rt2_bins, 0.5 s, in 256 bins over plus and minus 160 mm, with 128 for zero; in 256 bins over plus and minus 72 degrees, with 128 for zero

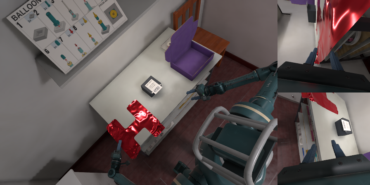R 389 -263 98, 63 45 -63, 71 0 71, 50. L 564 310 3, 59 -77 -22, 1 27 -96, 42. Base. Camera 140 194 1247, 43 -19 -88, -70 -68 -20

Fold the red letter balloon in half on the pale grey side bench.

0 128 128 128 128 128 128 138 128 128 128 128 128 128 181 128 128 128
